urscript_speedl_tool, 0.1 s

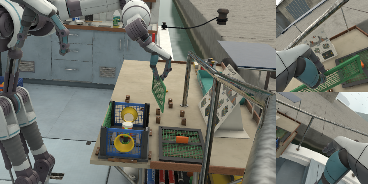R -264 241 1043, 0 100 -1, 97 0 -25, 119, tips 21 -14 152, 30 130 154, 6 130 155. L 136 502 1659, 3 100 1, -98 3 -17, 1, tips 21 -46 153, 29 -67 155, 6 -68 154. Base. Camera 1659, 2 33 94, 100 -6 0

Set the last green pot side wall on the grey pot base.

speedl(in_tool([0.000, 0.000, 0.000, 0.00, 0.00, 0.00]), a=5) # right
rq_move(0) # right
set_thumb([0.000, 0.000, 0.000]) # right
set_index([0.000, 0.000, 0.000]) # right
set_middle([0.000, 0.000, 0.000]) # right
speedl(in_tool([0.238, 0.077, -0.038, 0.02, 0.04, 0.51]), a=5) # left
rq_move(255) # left
set_thumb([0.000, 0.000, 0.000]) # left
set_index([0.000, 0.000, 0.000]) # left
set_middle([0.000, 0.000, 0.000]) # left
set_base([0.000, 0.000, 0.00])
